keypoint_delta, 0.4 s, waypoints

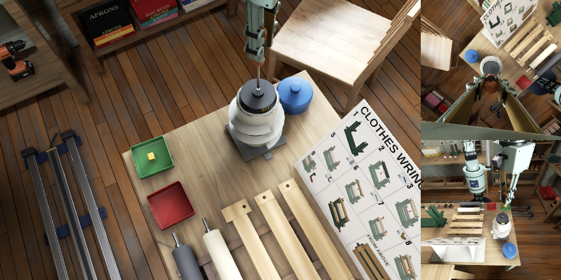R 51 598 478, 0 100 0, -48 0 -88, 31. Camera 1034, -8 91 41, 100 8 0

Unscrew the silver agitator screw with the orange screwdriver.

R501500500494501463507501537
